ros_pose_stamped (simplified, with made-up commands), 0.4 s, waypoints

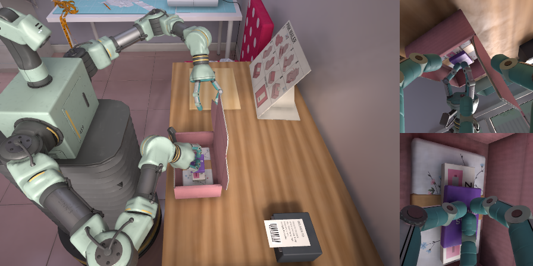R 487 -72 849, 44 44 -78, 89 -33 32, 7, tips 0 -8 143, 12 7 146, -8 9 145. L 518 100 952, 12 -62 -78, 99 10 7, 63, tips 0 40 147, 34 -20 147, -35 -20 147. Base. Camera 503 -603 1586, 0 66 -75, 100 2 1
right_pose: {position: {x: 0.4872, y: -0.0723, z: 0.8486}, orientation: {x: -0.747, y: -0.576, z: -0.330, w: 0.042}}
right_gripper: {position: 0.0067}
right_thumb: {thumb_x: 0.0000, thumb_y: -0.0083, thumb_z: 0.1430}
right_index: {index_x: 0.0118, index_y: 0.0067, index_z: 0.1462}
right_middle: {middle_x: -0.0084, middle_y: 0.0087, middle_z: 0.1451}
left_pose: {position: {x: 0.5184, y: 0.0998, z: 0.9521}, orientation: {x: 0.639, y: 0.692, z: -0.199, w: 0.269}}
left_gripper: {position: 0.0633}
left_thumb: {thumb_x: 0.0000, thumb_y: 0.0395, thumb_z: 0.1467}
left_index: {index_x: 0.0344, index_y: -0.0197, index_z: 0.1469}
left_middle: {middle_x: -0.0345, middle_y: -0.0198, middle_z: 0.1468}
base: {forward: 0.0000, left: 0.0000, turn_left: 0.000}

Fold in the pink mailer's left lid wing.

right_pose: {position: {x: 0.4885, y: -0.0738, z: 0.8381}, orientation: {x: -0.750, y: -0.575, z: -0.322, w: 0.042}}
right_gripper: {position: 0.0169}
right_thumb: {thumb_x: 0.0000, thumb_y: -0.0199, thumb_z: 0.1489}
right_index: {index_x: 0.0120, index_y: 0.0070, index_z: 0.1464}
right_middle: {middle_x: -0.0147, middle_y: 0.0061, middle_z: 0.1473}
left_pose: {position: {x: 0.4896, y: 0.0734, z: 0.9308}, orientation: {x: 0.624, y: 0.701, z: -0.203, w: 0.279}}
left_gripper: {position: 0.0630}
left_thumb: {thumb_x: 0.0000, thumb_y: 0.0398, thumb_z: 0.1467}
left_index: {index_x: 0.0341, index_y: -0.0195, index_z: 0.1471}
left_middle: {middle_x: -0.0345, middle_y: -0.0199, middle_z: 0.1470}
base: {forward: 0.0003, left: 0.0001, turn_left: 0.000}
